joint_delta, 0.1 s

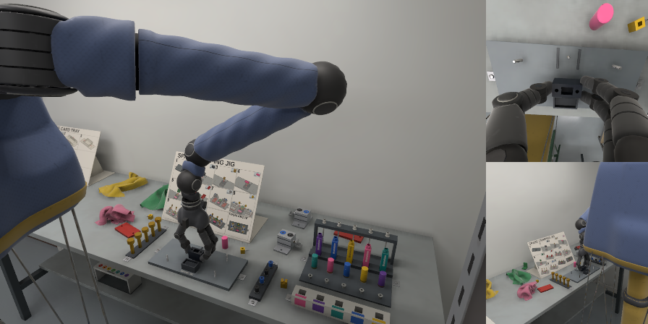R joints 79 47 -126 126 -57 -31 -108, 450 -251 855, 1 0 -100, 0 -100 0, 46, tips 0 -35 176, 15 33 178, -15 34 178. Torso joints 915. Base. Camera -276 -783 1543, 83 40 -38, 42 -91 -3

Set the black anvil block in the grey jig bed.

R498499500498502499498485t500520494i500485496m500485496 B500500500
